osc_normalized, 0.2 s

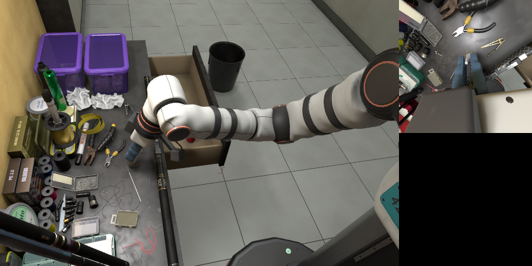R 465 -344 772, 39 -5 -92, -47 -87 -14, 12. Camera 446 64 1344, -21 -61 -77, -97 21 10

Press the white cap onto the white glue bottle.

[0.000, 0.002, 0.037, 0.000, 0.000, 0.000, 0.87]
